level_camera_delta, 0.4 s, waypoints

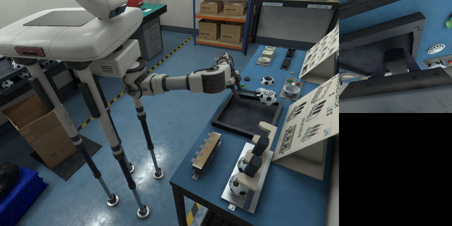R 327 748 966, 43 86 -27, 55 -1 84, 48. Base. Camera 1631, -7 66 75, 99 10 0

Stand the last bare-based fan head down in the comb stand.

R490431459519543479486 B500500500
